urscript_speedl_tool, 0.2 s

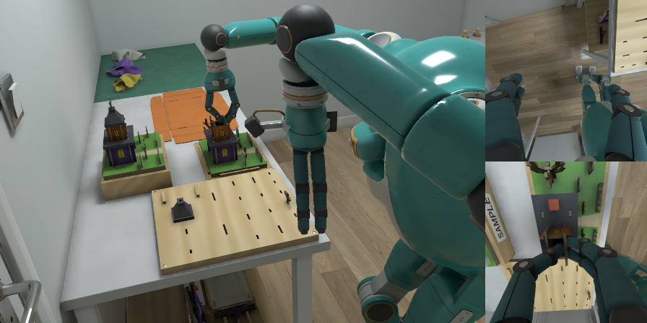R -92 496 1192, 3 100 0, 97 -3 25, 2, tips 0 -10 145, 12 8 146, -12 9 147. L 68 359 548, 0 100 0, 1 0 100, 126, tips 0 75 145, 12 -74 147, -12 -74 147. Base. Camera 631, -4 48 88, 100 7 0

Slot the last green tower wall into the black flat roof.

speedl(in_tool([0.000, 0.000, 0.000, 0.00, 0.00, 0.00]), a=5) # right
rq_move(240) # right
set_thumb([0.000, -0.008, 0.000]) # right
set_index([0.000, 0.008, -0.001]) # right
set_middle([0.000, 0.014, 0.001]) # right
speedl(in_tool([0.000, 0.000, 0.000, 0.00, 0.00, 0.00]), a=5) # left
rq_move(0) # left
set_thumb([0.000, 0.000, 0.000]) # left
set_index([0.000, 0.000, 0.000]) # left
set_middle([0.000, 0.000, 0.000]) # left
set_base([0.000, 0.000, 0.00])
